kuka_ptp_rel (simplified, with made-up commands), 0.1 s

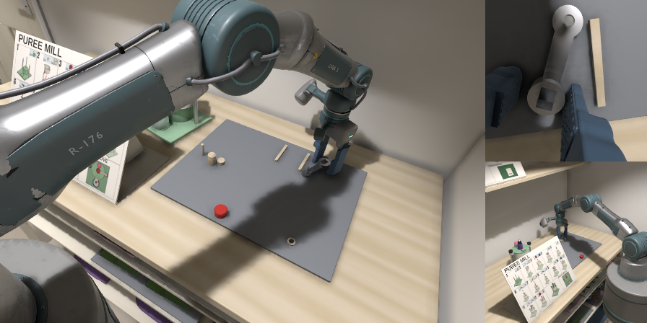R joints 17 68 50 2 61 5, 747 -206 20, 2 2 -100, 38 93 3, 44. Torso joints 234. Base. Camera 113 -322 546, 64 36 -68, 54 -84 6

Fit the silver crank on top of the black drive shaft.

PTP_REL {A1 -0.01, A2 -0.03, A3 0.05, A4 0.07, A5 0.02, A6 -0.05}
GRIP(22.6)
